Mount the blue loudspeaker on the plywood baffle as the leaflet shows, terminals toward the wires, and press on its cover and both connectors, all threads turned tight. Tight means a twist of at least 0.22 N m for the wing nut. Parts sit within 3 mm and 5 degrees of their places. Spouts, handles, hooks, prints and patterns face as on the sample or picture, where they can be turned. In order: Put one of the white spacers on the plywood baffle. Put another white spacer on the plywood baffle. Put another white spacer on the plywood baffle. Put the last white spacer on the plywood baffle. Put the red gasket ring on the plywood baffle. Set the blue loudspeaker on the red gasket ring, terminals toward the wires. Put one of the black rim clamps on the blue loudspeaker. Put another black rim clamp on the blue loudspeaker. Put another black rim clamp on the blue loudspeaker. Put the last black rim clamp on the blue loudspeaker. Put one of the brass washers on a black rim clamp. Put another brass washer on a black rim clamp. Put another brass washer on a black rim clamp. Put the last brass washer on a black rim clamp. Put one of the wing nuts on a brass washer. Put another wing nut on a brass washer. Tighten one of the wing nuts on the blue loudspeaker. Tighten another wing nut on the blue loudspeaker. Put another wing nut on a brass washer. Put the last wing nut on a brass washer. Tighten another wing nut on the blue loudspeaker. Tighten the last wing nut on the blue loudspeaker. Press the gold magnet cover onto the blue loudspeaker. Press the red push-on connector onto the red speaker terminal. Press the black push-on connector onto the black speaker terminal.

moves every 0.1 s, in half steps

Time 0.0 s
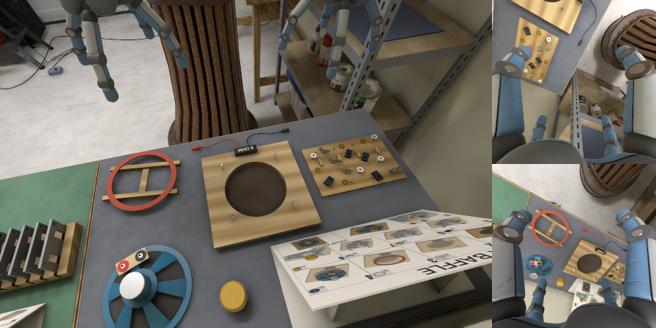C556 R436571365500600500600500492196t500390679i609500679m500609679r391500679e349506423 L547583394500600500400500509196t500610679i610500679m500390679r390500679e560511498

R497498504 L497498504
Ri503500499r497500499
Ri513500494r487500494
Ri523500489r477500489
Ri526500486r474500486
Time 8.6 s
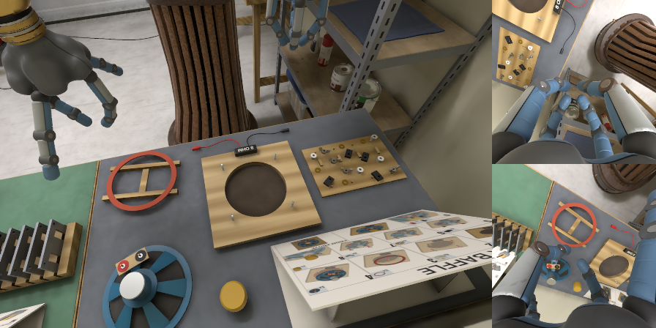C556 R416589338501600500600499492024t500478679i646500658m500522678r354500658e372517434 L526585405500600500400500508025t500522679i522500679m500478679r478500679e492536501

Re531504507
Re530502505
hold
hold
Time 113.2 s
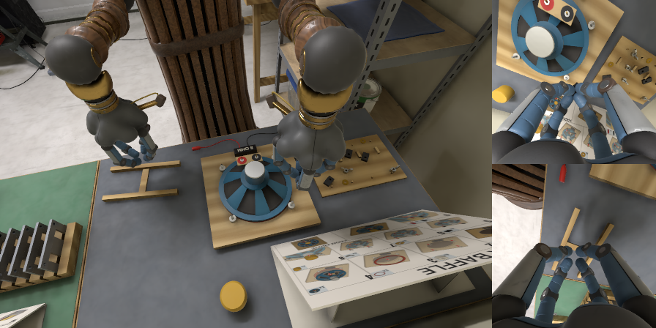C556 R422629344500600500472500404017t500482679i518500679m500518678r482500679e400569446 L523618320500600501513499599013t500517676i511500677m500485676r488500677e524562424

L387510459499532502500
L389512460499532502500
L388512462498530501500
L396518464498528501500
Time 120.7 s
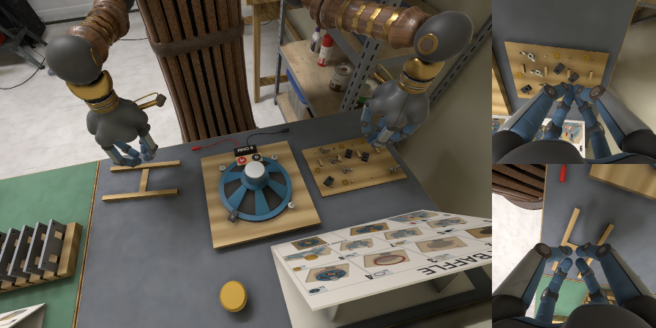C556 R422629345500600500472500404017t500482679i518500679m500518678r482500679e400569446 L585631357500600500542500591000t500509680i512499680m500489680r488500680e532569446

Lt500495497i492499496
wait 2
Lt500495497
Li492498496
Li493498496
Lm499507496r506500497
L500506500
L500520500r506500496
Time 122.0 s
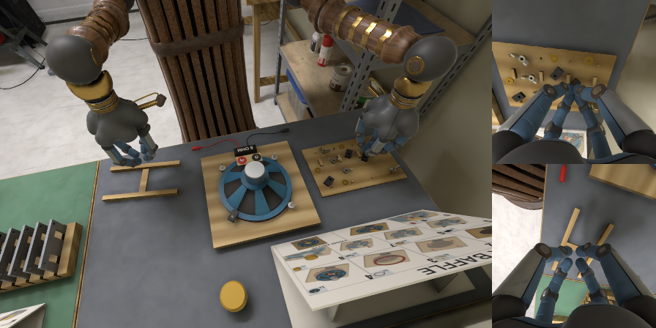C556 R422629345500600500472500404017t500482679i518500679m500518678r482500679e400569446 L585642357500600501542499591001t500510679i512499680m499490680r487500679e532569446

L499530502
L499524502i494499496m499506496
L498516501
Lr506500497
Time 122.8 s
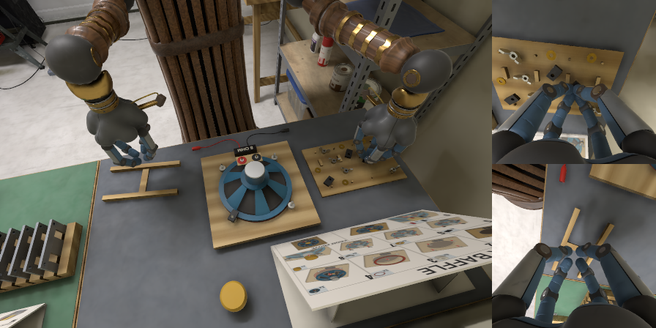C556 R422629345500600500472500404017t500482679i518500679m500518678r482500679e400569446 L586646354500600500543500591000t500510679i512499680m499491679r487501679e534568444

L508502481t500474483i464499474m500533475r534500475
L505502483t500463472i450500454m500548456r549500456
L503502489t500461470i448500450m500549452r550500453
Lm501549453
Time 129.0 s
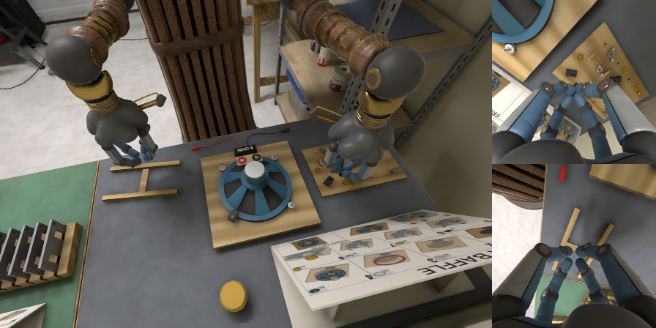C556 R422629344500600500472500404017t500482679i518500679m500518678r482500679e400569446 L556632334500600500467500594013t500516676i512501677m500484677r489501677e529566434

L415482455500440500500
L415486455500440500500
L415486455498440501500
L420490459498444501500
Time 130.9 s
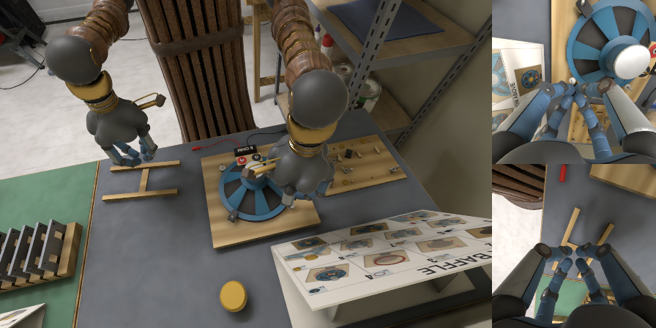C556 R422629344500600500472500404017t500482679i518500679m500518678r482500679e400569446 L523629316500600500409500541013t500516676i512501677m500484677r489501677e520561420

L502508501500502500500
L502508501
L501508502500502500500
L501510504
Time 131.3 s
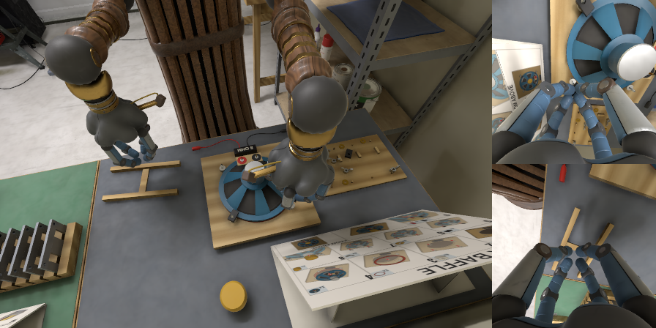C556 R422629344500600500472500404017t500482679i518500679m500518678r482500679e400569446 L523631315500600500409500542013t500516676i512501677m500484677r489501677e520560420

L501510502
L501510502498502499500
L502508501
L501510502500502500500
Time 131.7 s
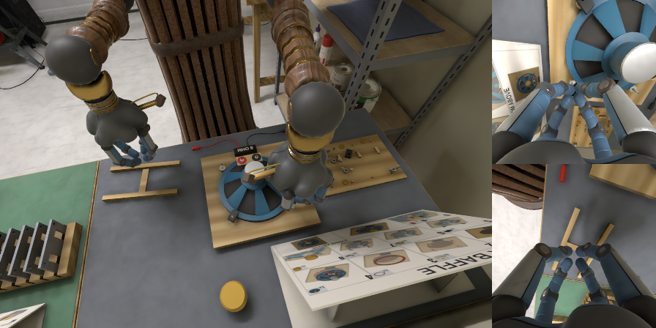C556 R422629344500600500472500404017t500482679i518500679m500518678r482500679e400569446 L524634315500600500410500543013t500516676i512501677m500484677r489501677e520561420

L501510502
L501510502
L501508502
L501508502
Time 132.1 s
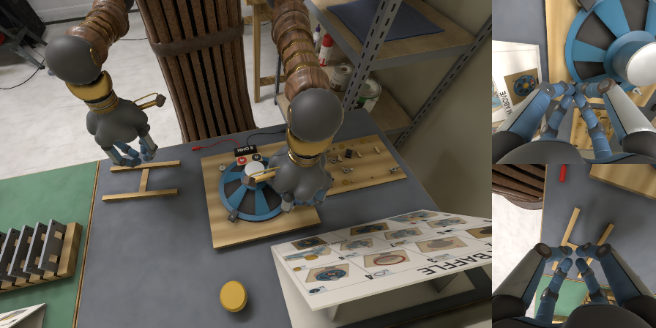C556 R422629344500600500472500404017t500482679i518500679m500518678r482500679e400569446 L524636315500600500410500544013t500516676i512501677m500484677r489501677e520560420

L501508502
L501510502
L499510502
L499508502
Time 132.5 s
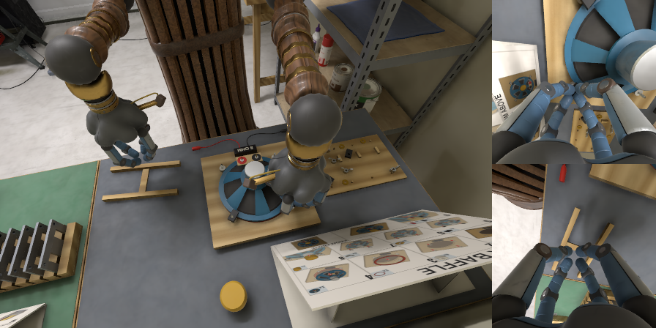C556 R422629344500600500472500404017t500482679i518500679m500518678r482500679e400569446 L524639315500600500410500544013t500516676i512501677m500484677r489501677e520560419

L499508502
L501510504
L501506504
hold
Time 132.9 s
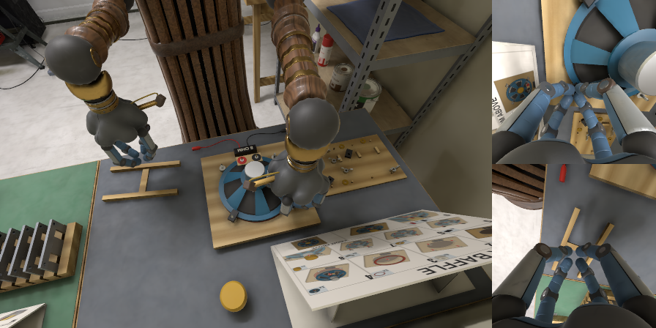C556 R422629344500600500472500404017t500482679i518500679m500518678r482500679e400569446 L524641316500600500410500544013t500516676i512501677m500484677r489501677e520560419

hold
Li493499496m500506497r507499496
Lt500501500i499499498m500502498r501499498
Lt500505502i507499501m500496501r492499501
Lt500508502i512499502m500492502r487499502
Lt500507502i512500503m500492503
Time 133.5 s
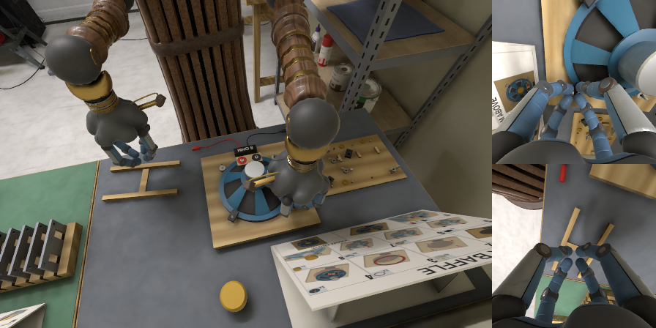C556 R422629344500600500472500404017t500482679i518500679m500518678r482500679e400569446 L524641316500600500410500544020t500521678i517500677m500481677r483500677e520560419

hold
L501492502
L501474502
L510460509500508500500t500496500i496500500m500504500r504500500
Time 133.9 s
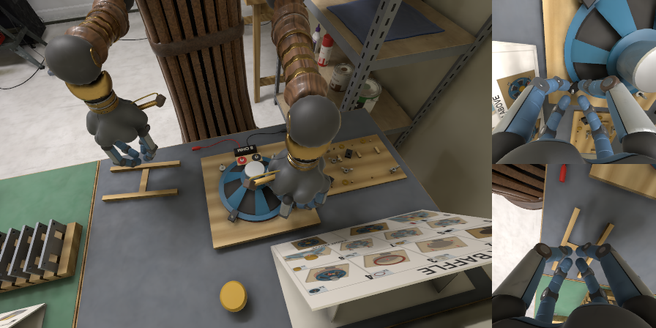C556 R422629344500600500472500404017t500482679i518500679m500518678r482500679e400569446 L524639316500600500410500544029t500525679i524500679m500476679r476500679e520561420

L532456531500528500500t500495500i495500500m500505500r505500500
L553462552500546500500t500495500i494500500m500505500r505500500
L566474564502558501500t500495500i494500500m500505500r505500500
L575482569502564501500t500495500i494500500m500505500r505500500
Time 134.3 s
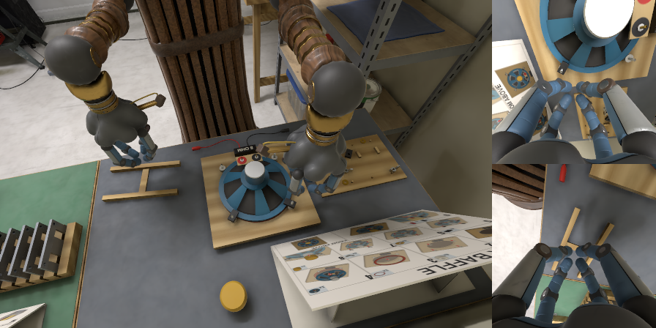C556 R422629344500600500472500404017t500482679i518500679m500518678r482500679e400569446 L534630325500600499429500570018t500519679i519500679m500481679r481500679e524564429

L577486571502566501500t500495500i494500500m500505500r506500500
L577490571502568501500t500495500i494500500m500506500r506500500
L575492571502568499500t500495500i493500499m500506499r506500499
L575496569501566498500t500495500i493500499m500506499r506500499
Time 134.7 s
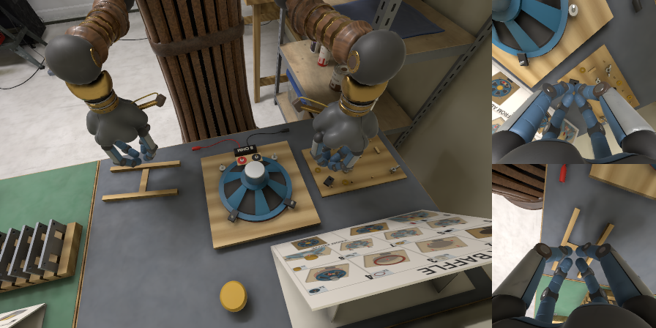C556 R422629345500600500472500404017t500482679i518500679m500518678r482500679e400569446 L551628340499600500473500596006t500513679i512500680m500487680r487500680e526568441

L575500571501566498500t500495500i493500499m500506499r506500499
L573502570502564499500t500494499m500507499r506500499
L567504562502560499500t500495497i491500495m500507496r507500496
L556506550501550498500t500493496i489500494m500509495r509500495
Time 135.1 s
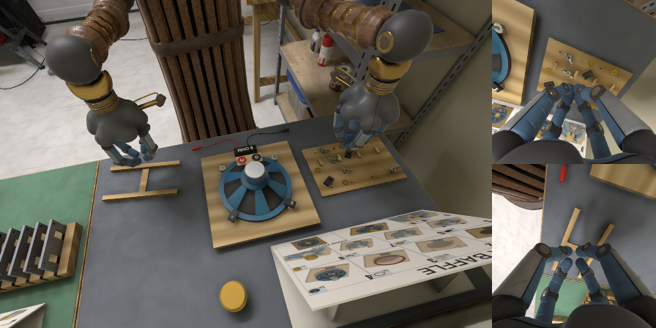C556 R422629345500600500472500404017t500482679i518500679m500518678r482500679e400569446 L567628355499600500522500598003t500511681i511500681m500488681r489500681e527570450

L536510534501532498500m500509495
L517510520500518500500t500493497i490500495
L509506511500508500500
L504504507501504498500t500494497i491500495r509501496
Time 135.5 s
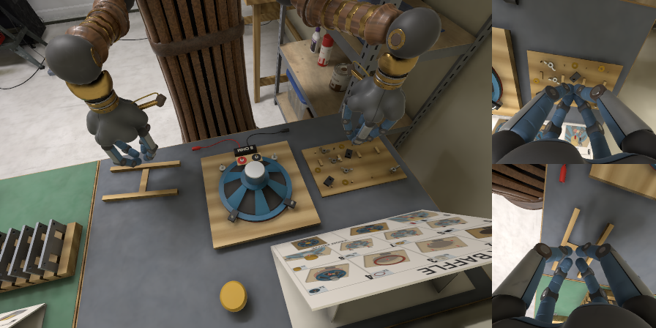C556 R422629345500600500472500404017t500482679i518500679m500518678r482500679e400569446 L573630360499600500538501592003t500510680i511500681m500488681r489499680e527570453

hold
L499500502m499508496
Lr508500496
Li491499496
Lt500495497
Li492499495
hold
L499498502
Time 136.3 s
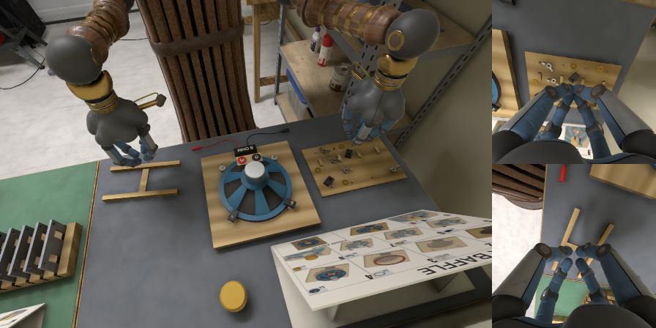C556 R422629345500600500472500404017t500482679i518500679m500518678r482500679e400569446 L573631360500600500539500592003t500511680i511499681m500488681r489499681e527571453

Lt500495497
Lr507501496
L499502502i492500496m499507496
L499514502
L499530502r507501496
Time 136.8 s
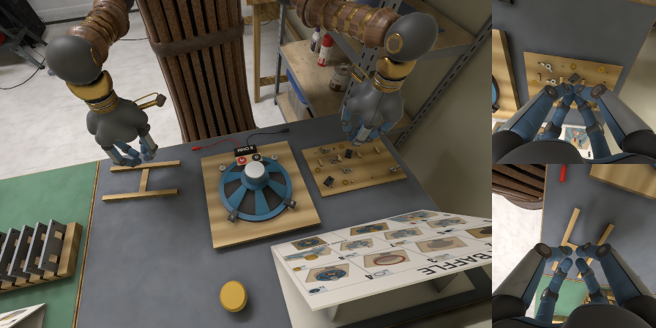C556 R422629345500600500472500404017t500482679i518500679m500518678r482500679e400569446 L573633360500600500539500592003t500511680i511499681m500488680r489500680e527571453

L499542502t500495497m499507496
L499546502
L499542502t500496497i493499496
L499532502r507500496
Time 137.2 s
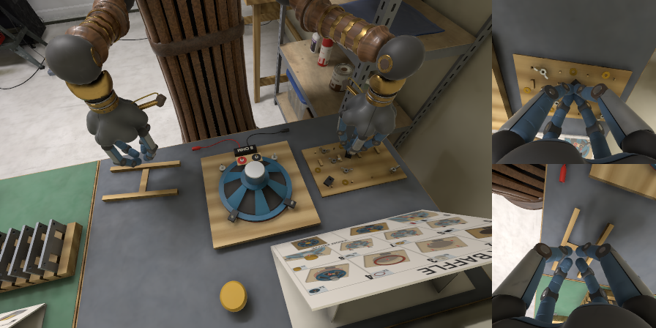C556 R422629345500600500472500404017t500482679i518500679m500518678r482500679e400569446 L573643360500600500539500592004t500511679i511499680m500488680r489500680e526571453

L499526502
L499520502
Li493500496m499506496r506500496
L494504505
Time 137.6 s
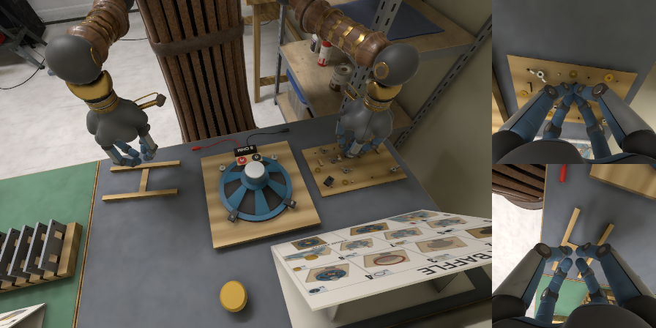C556 R422629345500600500472500404017t500482679i518500679m500518678r482500679e400569446 L573646360500600500539500592003t500511679i511500680m500489679r489500680e526570453

L488504507m498505496
L484502510t500486492i480500488m499519489r520500488
L489502507t500473482i460500471m499537472r538500471
L494498505t500471480i457500467m500540468r541500467
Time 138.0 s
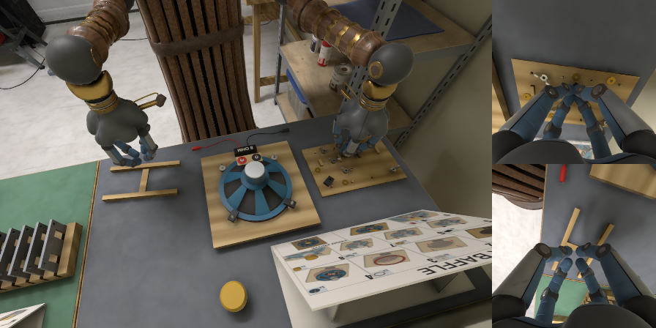C556 R422629345500600500472500404017t500482679i518500679m500518678r482500679e400569446 L571646361500600500539500592000t500509678i510499680m499490678r489500679e525571455

L497484503t500484488i473500480m500525481r526500480
L499466502t500505497i499501494m500500495r501500494
L500450500t500516501i515501499m500485501r487500500
L499446502i515500500r486500501
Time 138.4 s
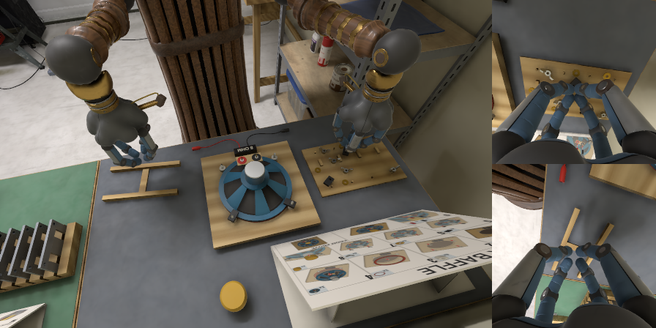C556 R422629345500600500472500404017t500482679i518500679m500518678r482500679e400569446 L571638361500600500539500592015t500519677i516500677m499484677r484500677e525571455

L499460502
L499476502i505500501m501495501r495500501
L500484500
L500490500
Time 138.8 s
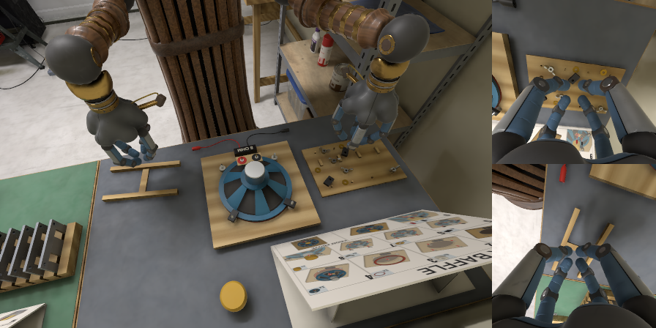C556 R422629345500600500472500404017t500482679i518500679m500518678r482500679e400569446 L571633361500600500539500592029t500525679i524500679m500476679r476500679e525571455

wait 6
L499498502
hold
hold
L499514504
L497528503500498500500
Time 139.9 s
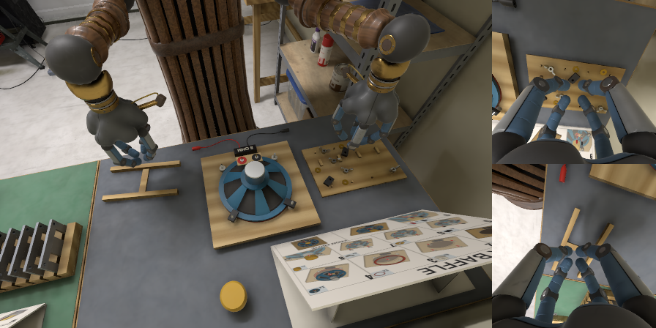C556 R422629345500600500472500404017t500482679i518500679m500518678r482500679e400569446 L571634361500600500539500592029t500525679i524500679m500476679r476500679e525571455

L497538503
L499542502500498500500
L499538504
L499530502
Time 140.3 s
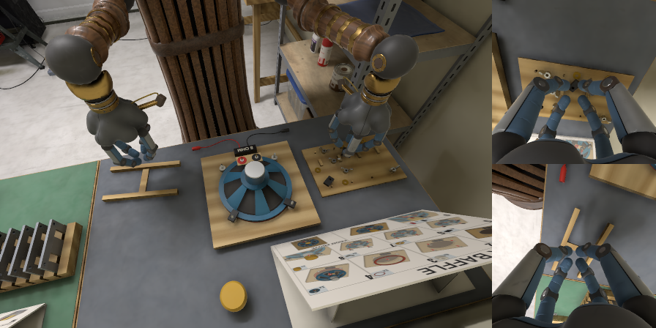C556 R422629345500600500472500404017t500482679i518500679m500518678r482500679e400569446 L570643361500600501537499593029t500525679i524500679m500476679r476500679e525571455

L499526502
L499522502
L499512502
hold
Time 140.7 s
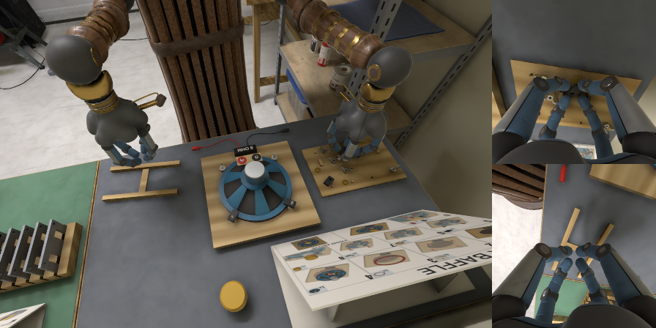C556 R422629345500600500472500404017t500482679i518500679m500518678r482500679e400569446 L570648361500600501537499593029t500525679i524500679m500476678r476500679e525571455

hold
Lt500497500i497500500m500502501r503500500
Lt500494500i495500500m500504501r505500500
Li495500500m500505500
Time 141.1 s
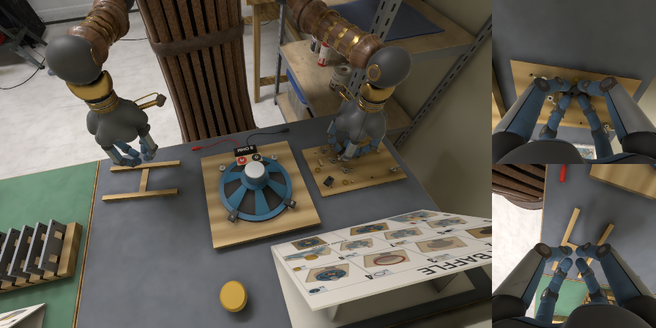C556 R422629345500600500472500404017t500482679i518500679m500518678r482500679e400569446 L570648361500600500537500593026t500523680i522500679m499477680r478500679e525571455

Lt500500499i495500500m501500499r505500500
Li495500500r505500500
Li494500500r505500500
Li497500500r506500500
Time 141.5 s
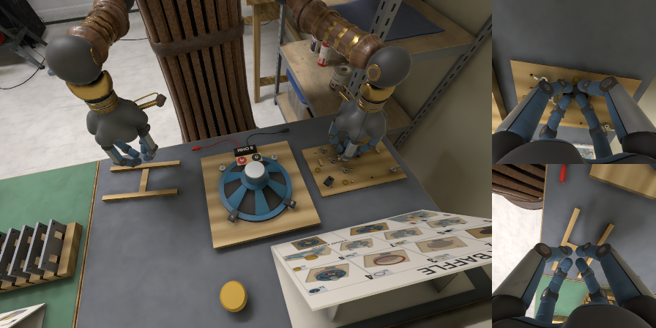C556 R422629345500600500472500404017t500482679i518500679m500518678r482500679e400569446 L570648361500600500537500593027t500524679i517500680m500477679r483500679e525571455

Lt500496498i496500497m500504498r504500497
Lt500492496i489500493m500511495r510500493
Lt500488494i483500489m500516492r516500489
Li482500490m500516492r517500490
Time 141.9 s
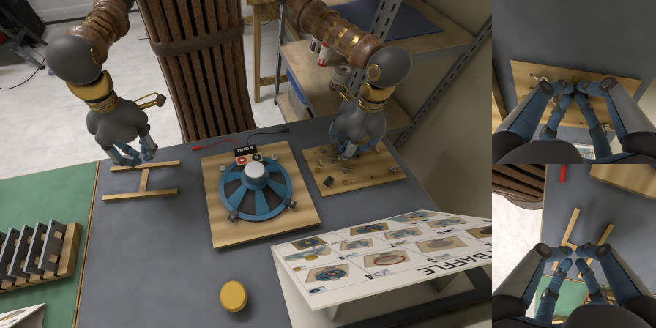C556 R422629345500600500472500404017t500482679i518500679m500518678r482500679e400569446 L570648361500600500537500593021t500521678i515500678m500481677r486500677e525571455

Lt500493497i490500495m500507497r508500496
Lt500499500m500506497
Lt500498499i492500495m501507496r508499495
Lt500497499i491500495m501508496r509499495
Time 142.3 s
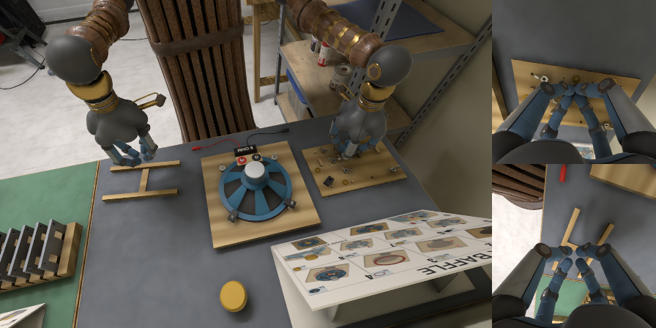C556 R422629345500600500472500404017t500482679i518500679m500518678r482500679e400569446 L570647361500600500537500593013t500516676i511500676m499483676r488501676e525571454

Lt500496498i490500494m501509495r510499494
Li489500493m500510494r511499493
Lt500495498i488500493m500511494r512499493
hold
L499502504
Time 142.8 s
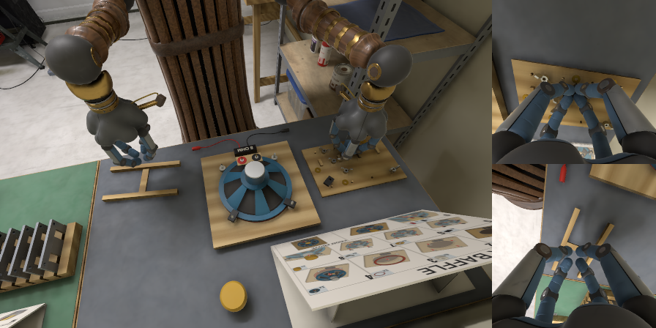C556 R422629345500600500472500404017t500482679i518500679m500518678r482500679e400569446 L570647361500600501537499593013t500516676i511500676m499483676r488501676e525571454

L499486504
L499468502
L498450501
L495440503500502500500
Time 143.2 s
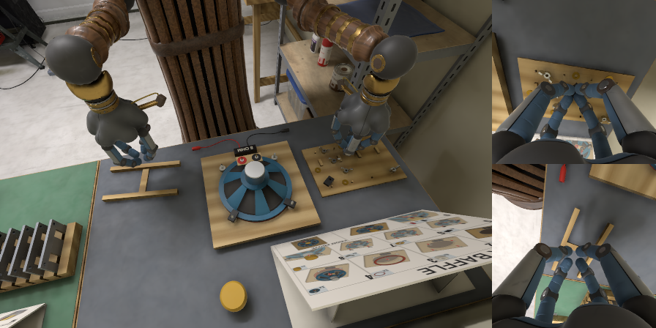C556 R422629344500600500472500404017t500482679i518500679m500518678r482500679e400569446 L570641361500600500537500593013t500516676i511501676m499483676r488501676e525571455

L480442502500508500500
L462450501500518500500
L432464502500532500500
L405476503502544501500
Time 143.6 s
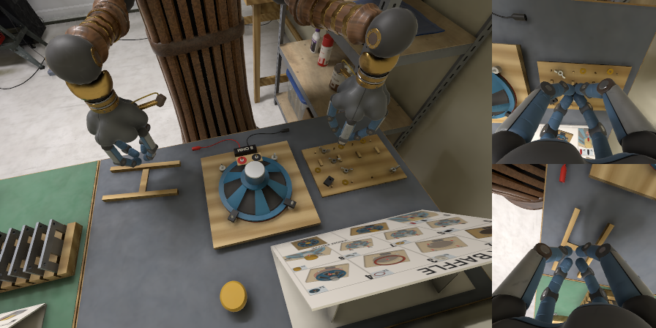C556 R422629345500600500472500404017t500482679i518500679m500518678r482500679e400569446 L562630361500600500550500586013t500516676i511501676m499483676r488501676e523571458

L390482504502552501500
L384484503500556500500
L383486500499556502500
L383488494501556502500
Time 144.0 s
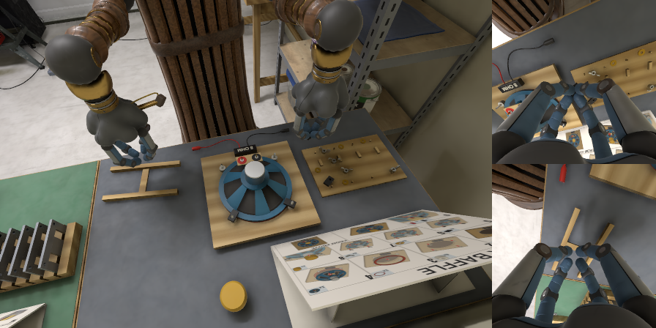C556 R422629345500600500472500404017t500482679i518500679m500518678r482500679e400569446 L536626362501600500581500558013t500516676i511501676m499483676r488501676e518572463

L383492487502556501500
L385494480500558500500
L387498474499558502500
L388502468499556502500
